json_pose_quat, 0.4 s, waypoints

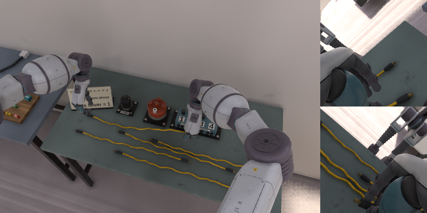R 707 -132 105, 10 15 -98, -100 1 -10, 6, tips 20 42 153, 34 68 155, 9 68 156. L 708 402 119, 14 -16 -98, 99 1 14, 20, tips 22 -38 153, 34 -78 155, 9 -78 154. Camera 143 -172 1149, 53 17 -83, 29 -96 -2
{"right": {"position": [0.707, -0.132, 0.105], "rotation": [0.088, -0.704, 0.705, 0.019], "gripper": 0.006, "thumb": [0.020, 0.042, 0.153], "index": [0.034, 0.068, 0.155], "middle": [0.009, 0.068, 0.156]}, "left": {"position": [0.708, 0.402, 0.119], "rotation": [0.106, 0.702, 0.704, -0.007], "gripper": 0.020, "thumb": [0.022, -0.038, 0.153], "index": [0.034, -0.078, 0.155], "middle": [0.009, -0.078, 0.154]}}

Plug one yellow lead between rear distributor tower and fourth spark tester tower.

{"right": {"position": [0.708, -0.135, 0.058], "rotation": [-0.006, -0.708, 0.706, 0.004], "gripper": 0.000, "thumb": [0.024, 0.068, 0.143], "index": [0.031, 0.054, 0.150], "middle": [0.008, 0.053, 0.148]}, "left": {"position": [0.708, 0.399, 0.076], "rotation": [-0.006, 0.712, 0.703, 0.001], "thumb": [0.021, -0.038, 0.153]}}
